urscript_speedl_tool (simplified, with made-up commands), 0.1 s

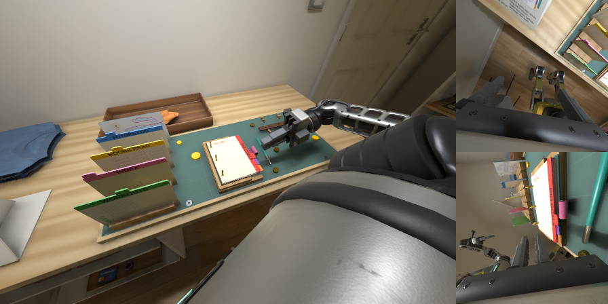R 111 314 320, -89 28 -36, 24 96 15, 14. L -357 63 -49, 0 100 0, 75 0 66, 110. Base. Head -41 48. Camera 427, 0 74 68, 100 0 0

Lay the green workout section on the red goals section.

right: speedl(in_tool([-0.001, -0.144, 0.140, -0.50, -0.55, -0.67]), a=5)
right: rq_move(218)
left: speedl(in_tool([0.000, 0.000, 0.000, 0.00, 0.00, 0.00]), a=5)
left: rq_move(0)
set_base([0.000, 0.000, 0.00])
set_head([0.00, 0.00])
